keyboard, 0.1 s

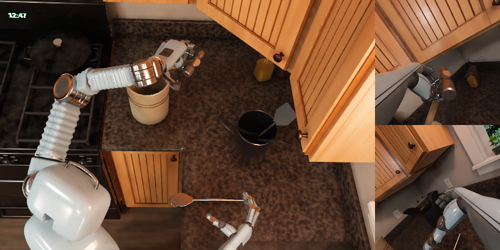R 170 1154 402, -46 27 84, 87 -4 49, 108, tips 16 23 126, 25 155 127, 7 155 127, -11 156 122, -28 156 103. L 30 1009 851, 23 96 13, -41 22 -89, 16, tips 15 -73 127, 25 -106 127, 6 -107 128, -11 -99 123, -28 -103 106. Camera 1413, 3 86 52, 100 -4 0

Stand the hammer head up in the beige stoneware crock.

L> a1 x14
